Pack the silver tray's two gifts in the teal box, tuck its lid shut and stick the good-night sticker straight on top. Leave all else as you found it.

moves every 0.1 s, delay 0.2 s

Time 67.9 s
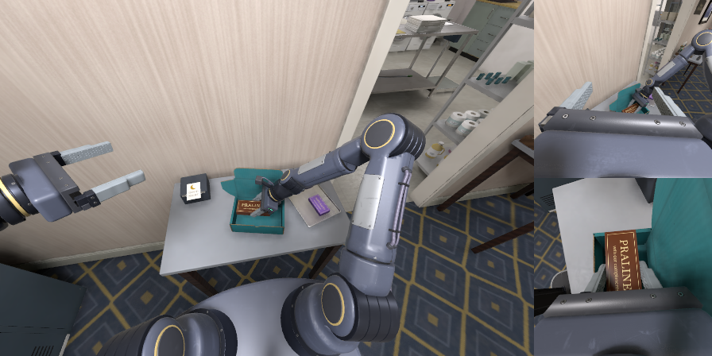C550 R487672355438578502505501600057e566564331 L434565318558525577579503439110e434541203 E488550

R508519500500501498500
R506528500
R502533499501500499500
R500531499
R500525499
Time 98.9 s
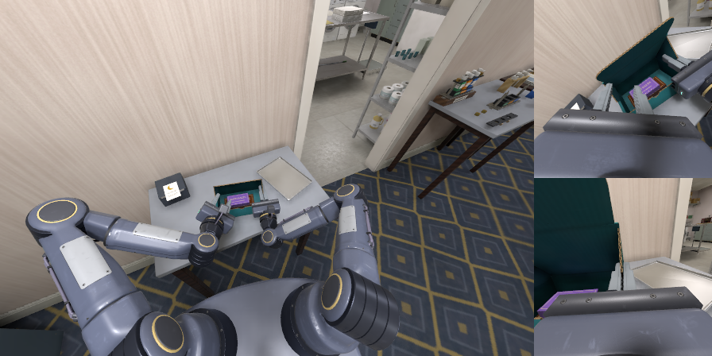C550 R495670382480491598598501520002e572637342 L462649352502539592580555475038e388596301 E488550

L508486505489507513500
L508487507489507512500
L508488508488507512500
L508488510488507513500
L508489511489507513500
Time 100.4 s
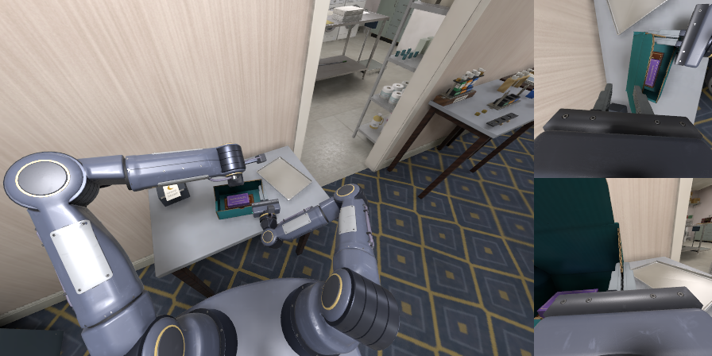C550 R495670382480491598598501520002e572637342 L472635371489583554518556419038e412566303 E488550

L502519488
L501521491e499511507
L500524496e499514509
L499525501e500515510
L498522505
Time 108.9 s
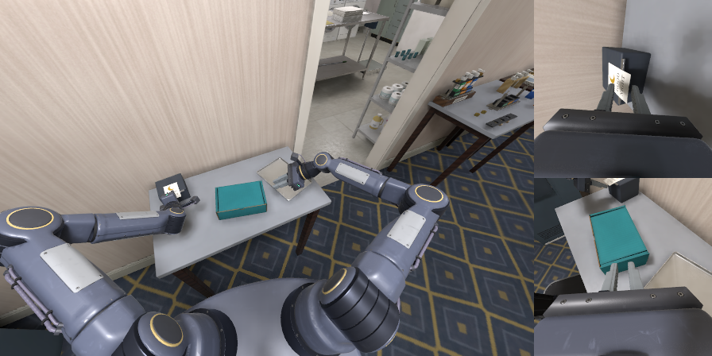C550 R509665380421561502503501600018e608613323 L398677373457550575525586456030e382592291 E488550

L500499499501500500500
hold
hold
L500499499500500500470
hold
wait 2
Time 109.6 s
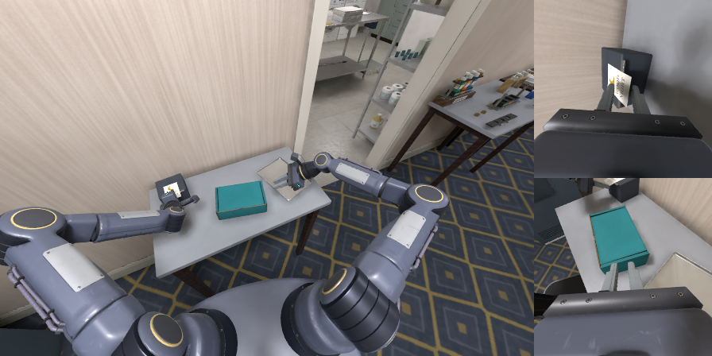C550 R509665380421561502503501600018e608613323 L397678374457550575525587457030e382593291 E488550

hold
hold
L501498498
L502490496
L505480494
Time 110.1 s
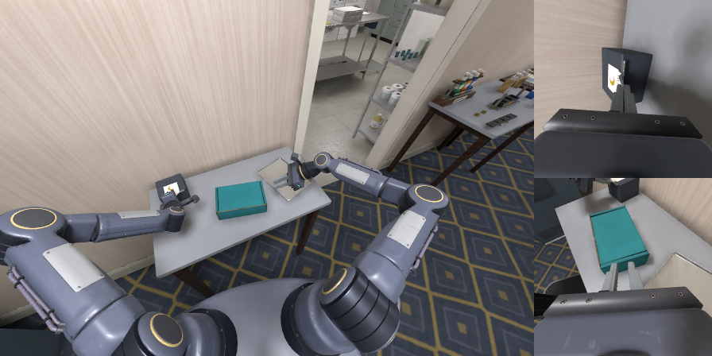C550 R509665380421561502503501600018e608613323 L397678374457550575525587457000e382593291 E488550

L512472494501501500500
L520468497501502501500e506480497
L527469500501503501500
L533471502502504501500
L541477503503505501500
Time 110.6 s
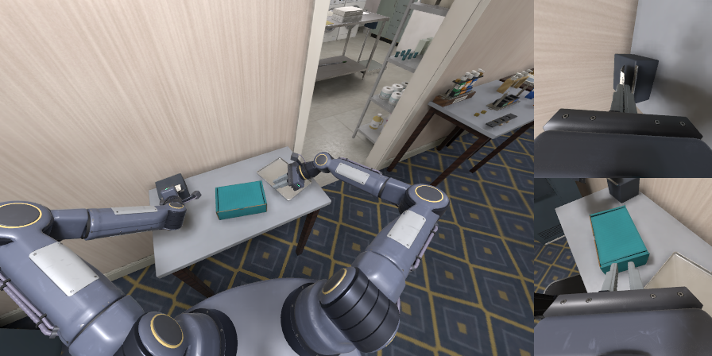C550 R509665380421561502503501600018e608613324 L404665372459549577523587457000e383585289 E488550

L545486503503506501500
L548495503503506501500
L550499503504506501500
L550501504504506501500e520518529
L551501504504507501500
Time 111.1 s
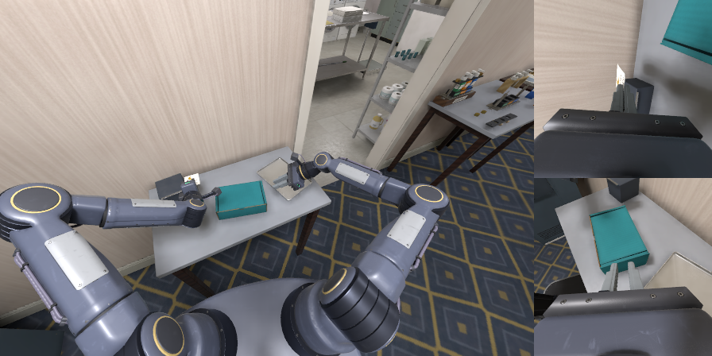C550 R509665380421561502503501600018e608613324 L427657375466544583518590459000e391581297 E488550

L549501503504507501500
L550501503503506502500
L549501503503506502500
L547501502503506501500
L539501502503505500500e525514516
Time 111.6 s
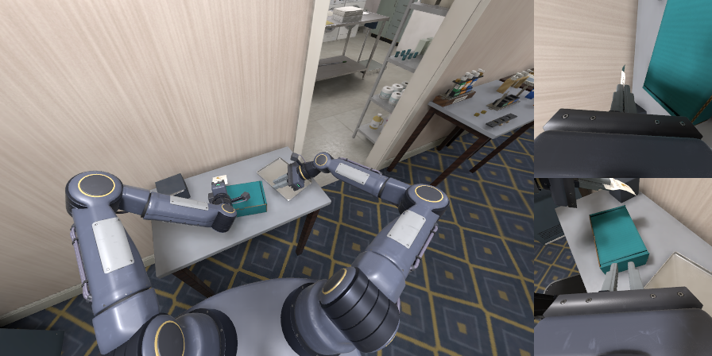C550 R509665380421561502503501600018e608613323 L455658377475538589510593464000e405589313 E488550

L528500501502504500500
L514500500
hold
hold
hold
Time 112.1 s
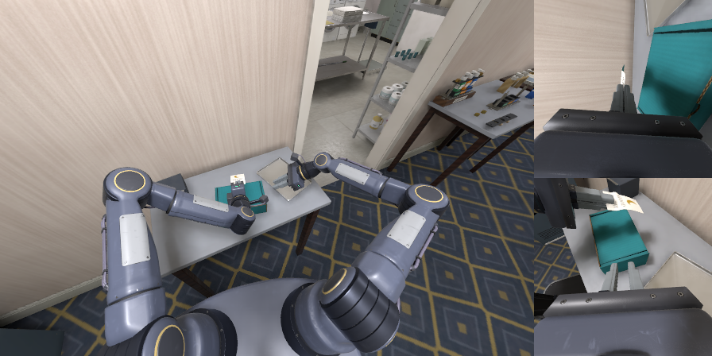C550 R509665380421561502503501600018e608613323 L471659378481535592507594466000e417595320 E488550

hold
hold
L498499499
hold
hold
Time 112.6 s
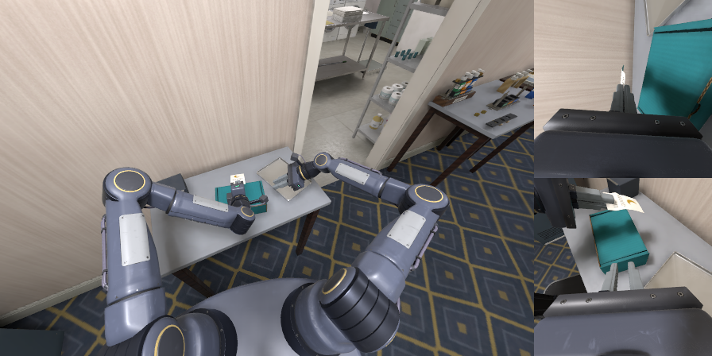C550 R509665380421561502503501600018e608613323 L471659378481535592507594466000e417595320 E488550

hold
R488499502 L500509497501500501500
R476500505501501500500 L501518494
R467500508502501500500 L501521492
R464500509503501499500e476500521 L501518490
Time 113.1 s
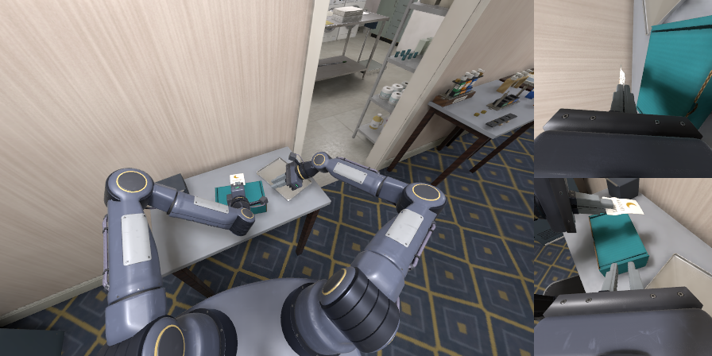C550 R505665381421561502503501600018e607613325 L470662378481534592506594467000e417596321 E488550

R463500507 L501516488
R467502504502500500500 L501515488
R470504502 L501513489
R471507499 L502513489
R475508496 L501511491
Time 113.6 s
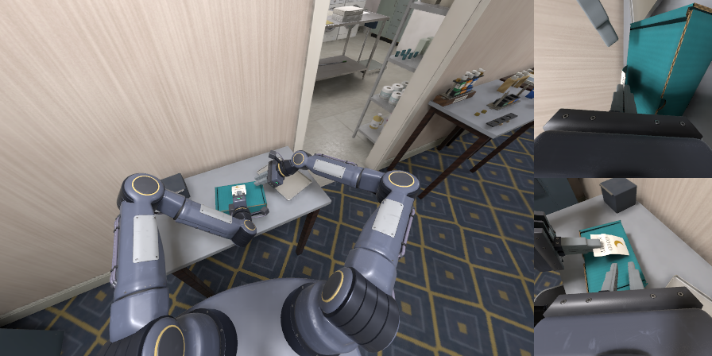C550 R487666385421561505504497600018e595612335 L471671373481534592506594467000e420603323 E488550

R478509494e486505509 L501510493
R479509494e486506508 L501506496
R480509494e485505507
R481508494e486503507
R483507494e487504506 Le499499500
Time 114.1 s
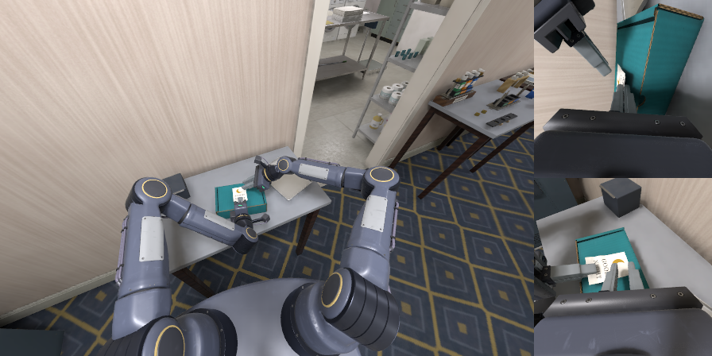C550 R474671383421561505504497600018e585613340 L472676369481534592506594467000e422608324 E488550

R490508496
R497507498
R500507499
R500505500
R500503499
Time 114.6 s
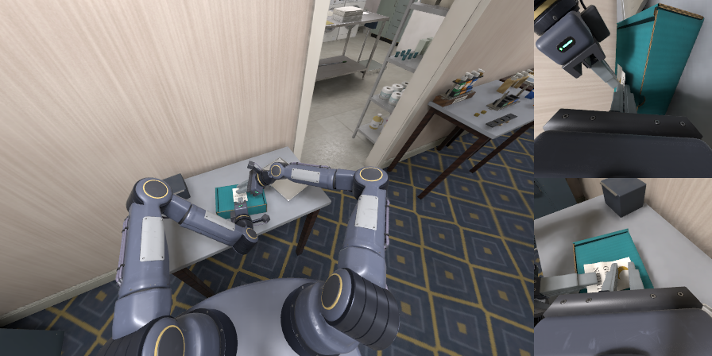C550 R468676381421561505504497600018e580616343 L472677369481534592506594467000e422609324 E488550

R500503499
hold
hold
hold
L499499499500500500510
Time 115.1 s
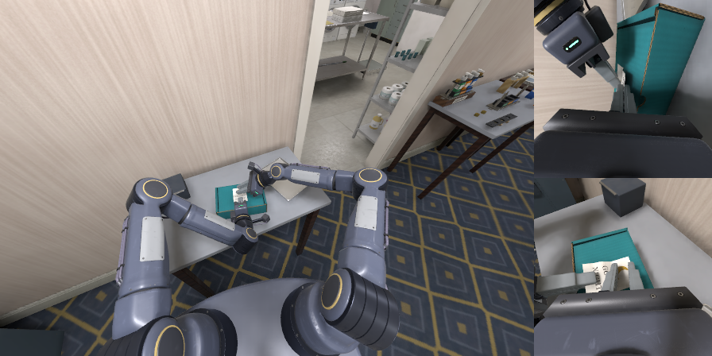C550 R468677382421561505504497600018e580617343 L472677370481534592507594467000e422609324 E488550

L499499499500500500508
hold
hold
hold
hold
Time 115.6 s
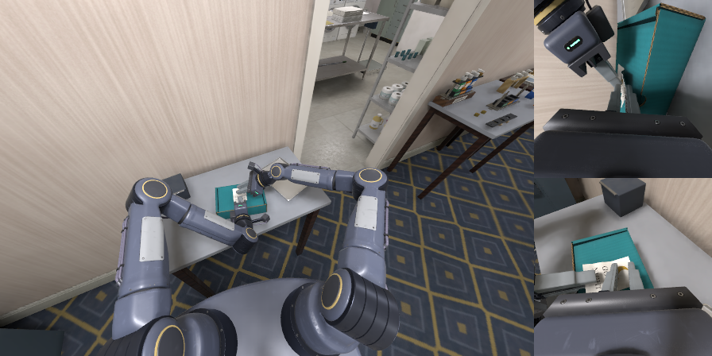C550 R468677382421561505504497600018e580618343 L472677370481534592507594467006e422609324 E488550

L500499499
L500499498
L500499497
L500500496
L501500496
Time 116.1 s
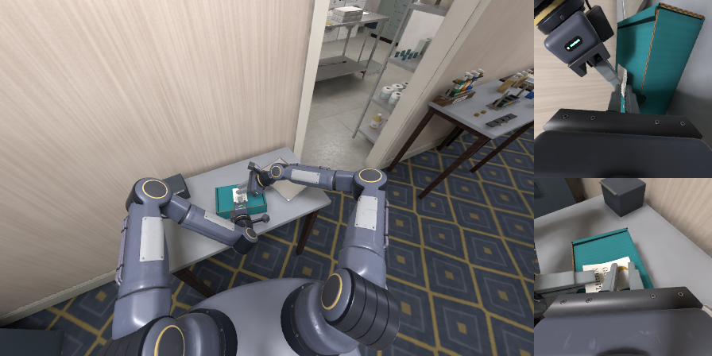C550 R468677382421561505504497600018e580618343 L472677369481534592507594467006e422609324 E488550

L501499495
L501499493
L502499490
L503497486
L504494480
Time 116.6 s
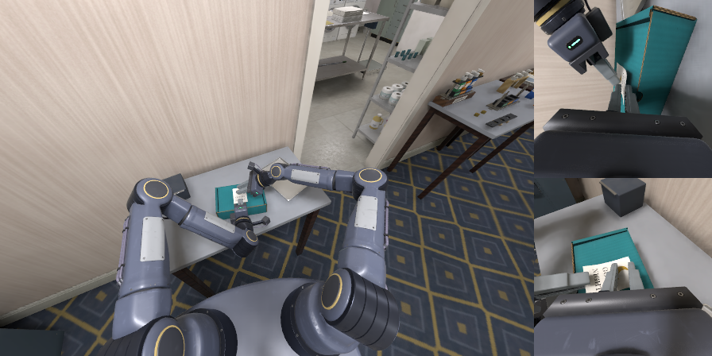C550 R468677382421561505504497600018e580618343 L473677367481534592507594467006e423609324 E488550

L498488476499501499500
L487480476496502499500
L474474480494503499500e463469483
L465474486493503499500e453461473
L460476489492504499500e448453461
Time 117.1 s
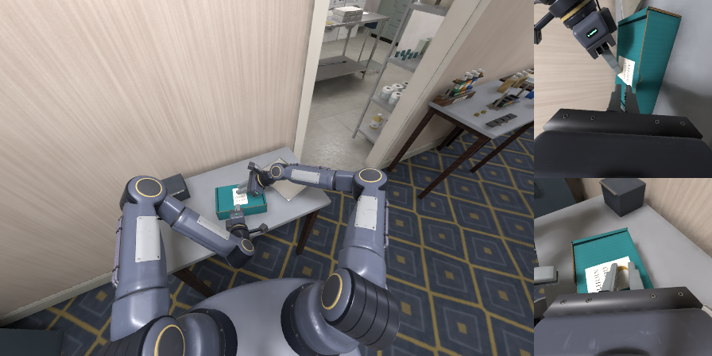C550 R468677382421561505504497600018e580618343 L470670355484538591507592463006e420606323 E488550

L460476489492504499500
L464478489492504499500
L474484491494503499500
L483489494496502499500
L493495498
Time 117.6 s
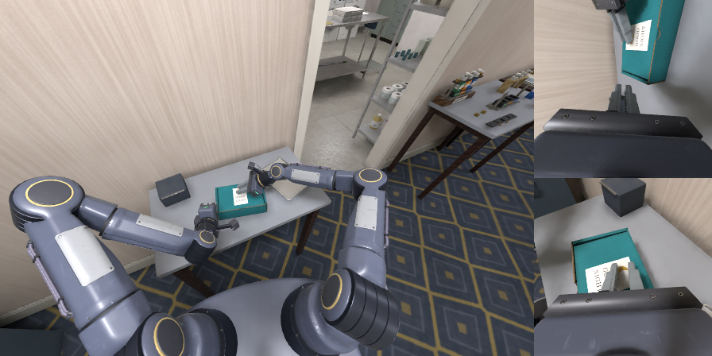C550 R468677382421561505504497600018e580617343 L450657350491551585506586449006e396581301 E488550

hold
hold
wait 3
L502500499
hold
hold
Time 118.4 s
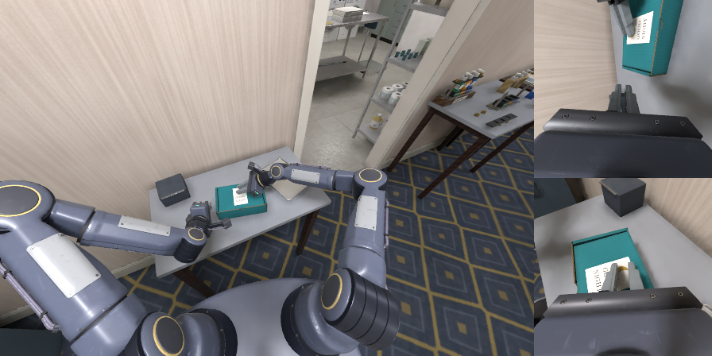C550 R468677382421561505504497600018e580617343 L447655349492553584505585447006e392574293 E488550

hold
R501502495
R502501489
R503501485
R504501482 L500499499
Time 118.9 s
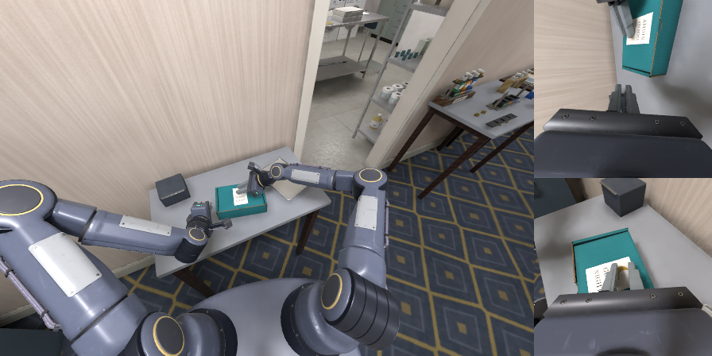C550 R468677381421561505504497600018e580617343 L448655349492553584505585447006e393574293 E488550

R504502482
R503501482
R497501486
R488501496
R484501508
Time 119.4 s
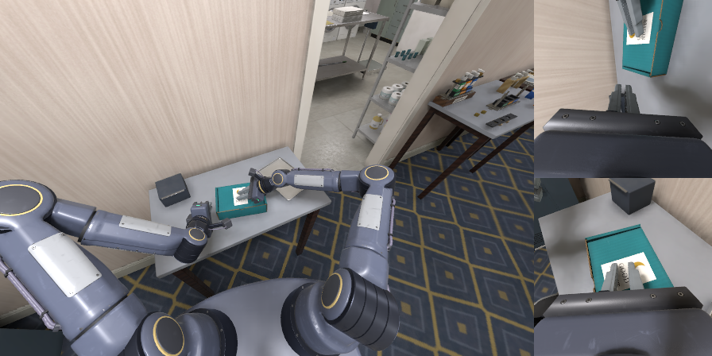C550 R470677373421561505504497600018e583612342 L447655349492553584505585447006e393574293 E488550

R489501519
R498501522
R507501519
R516501514
R523501507
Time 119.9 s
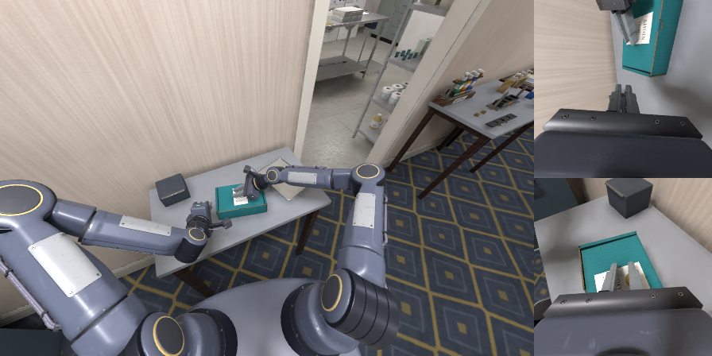C550 R464677378421561505504497600018e578614344 L447655349492553584506585447006e393574293 E488550

R521502497
R514502483
R509501475
R506501475
R503501482
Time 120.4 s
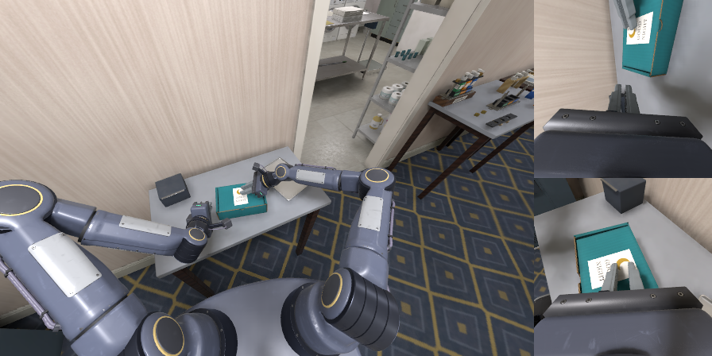C550 R473677379421561505504497600018e585615341 L447655349492553584505585447006e392574293 E488550

hold
R501500497
hold
hold
R505490500500500500540 L500499499500500500540
R512480501500500500540 L500499499500500500540
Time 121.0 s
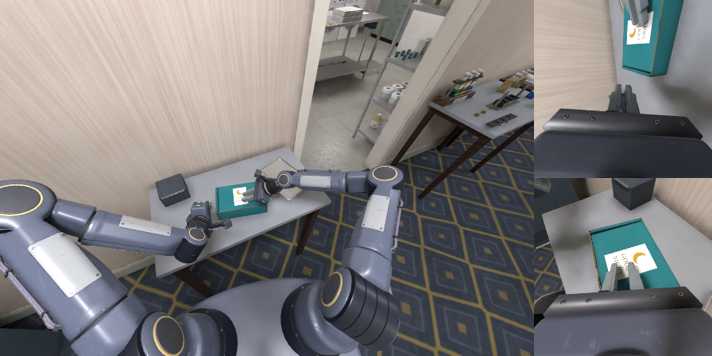C550 R475677372421561505504497600018e587611339 L447655349492553584505585447006e393574293 E488550

R522474503500500500540 L500499499501500501540
R531472506500500500540e523491484 L500500499501500500540
R538474509499500500540e526496481 L501500499500500500540
R541476509499499500528e525497480 L500499499500500500540
R541476509499500500500e523497480 L500499499500500500529
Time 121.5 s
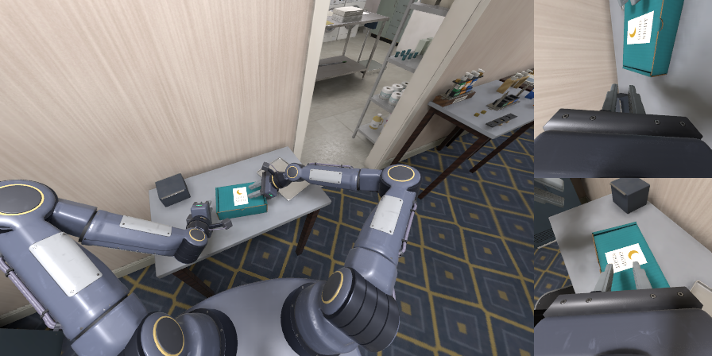C550 R484667374421561505505497600042e595606334 L447655349492553585505585448026e393574294 E488550

R540477509499500499500e520496481
R533482507
R523487505499500500500
R511492502
hold
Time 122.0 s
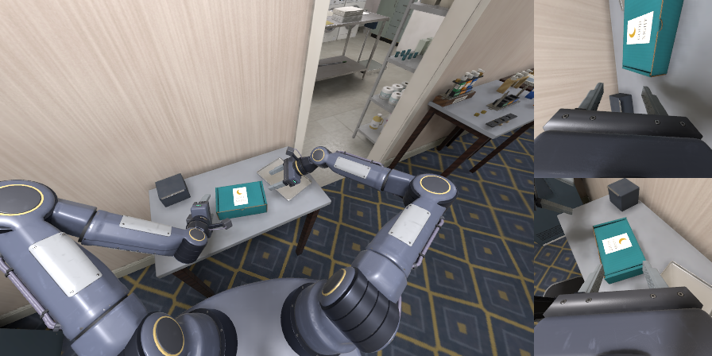C550 R506655379422562504504499600070e607603324 L447655349492553584505585447070e392574294 E488550

hold
hold
R500500498
hold
R500499499
hold
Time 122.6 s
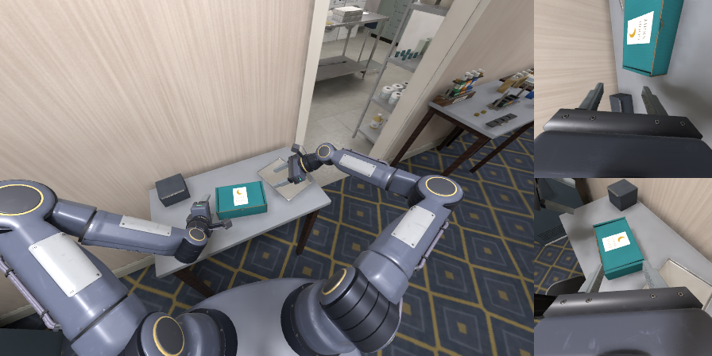C550 R509654380422562504504500600070e608602322 L447655349492553584505585447070e392574293 E488550

hold
hold
hold
hold
hold
